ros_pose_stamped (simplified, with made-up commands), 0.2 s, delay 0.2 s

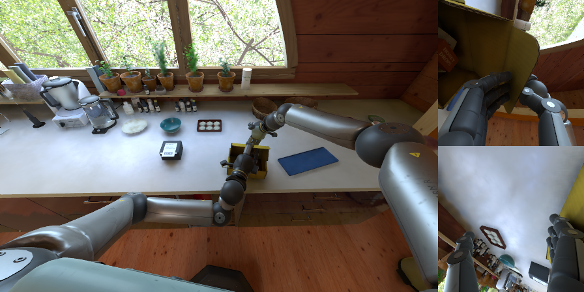R 790 -54 103, 44 37 -82, -88 1 -47, 126, tips 0 -76 145, 23 74 146, 0 74 147, -23 74 147. L 603 -56 201, 96 -28 -4, 8 14 99, 1, tips 0 12 142, 23 -8 144, 0 -8 146, -23 -7 146. Base. Head 9 45. Camera 137 12 663, 70 11 -71, 16 -99 0
right_pose: {position: {x: 0.7895, y: -0.0541, z: 0.1028}, orientation: {x: -0.704, y: 0.643, z: -0.037, w: 0.299}}
right_gripper: {position: 0.1261}
right_thumb: {thumb_x: 0.0000, thumb_y: -0.0755, thumb_z: 0.1450}
right_index: {index_x: 0.0230, index_y: 0.0737, index_z: 0.1465}
right_middle: {middle_x: 0.0000, middle_y: 0.0736, middle_z: 0.1466}
right_ring: {ring_x: -0.0230, ring_y: 0.0736, ring_z: 0.1469}
left_pose: {position: {x: 0.6026, y: -0.0563, z: 0.2009}, orientation: {x: 0.540, y: 0.479, z: 0.371, w: 0.585}}
left_gripper: {position: 0.0014}
left_thumb: {thumb_x: 0.0000, thumb_y: 0.0115, thumb_z: 0.1420}
left_index: {index_x: 0.0230, index_y: -0.0077, index_z: 0.1439}
left_middle: {middle_x: 0.0000, middle_y: -0.0075, middle_z: 0.1458}
left_ring: {ring_x: -0.0230, ring_y: -0.0071, ring_z: 0.1464}
base: {forward: 0.0000, left: 0.0000, turn_left: 0.000}
head: {pan: 0.158, tilt: 0.782}

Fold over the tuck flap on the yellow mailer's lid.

right_pose: {position: {x: 0.7875, y: -0.0536, z: 0.1017}, orientation: {x: -0.705, y: 0.643, z: -0.037, w: 0.299}}
right_thumb: {thumb_x: 0.0000, thumb_y: -0.0759, thumb_z: 0.1444}
right_index: {index_x: 0.0230, index_y: 0.0740, index_z: 0.1470}
right_middle: {middle_x: 0.0000, middle_y: 0.0743, middle_z: 0.1470}
right_ring: {ring_x: -0.0230, ring_y: 0.0764, ring_z: 0.1450}
left_pose: {position: {x: 0.5937, y: -0.0544, z: 0.1737}, orientation: {x: 0.542, y: 0.423, z: 0.427, w: 0.587}}
left_gripper: {position: 0.0000}
left_thumb: {thumb_x: 0.0000, thumb_y: -0.0111, thumb_z: 0.1292}
left_index: {index_x: 0.0230, index_y: 0.0029, index_z: 0.1388}
left_middle: {middle_x: 0.0000, middle_y: 0.0120, middle_z: 0.1358}
left_ring: {ring_x: -0.0230, ring_y: 0.0146, ring_z: 0.1348}
base: {forward: 0.0001, left: -0.0002, turn_left: 0.000}
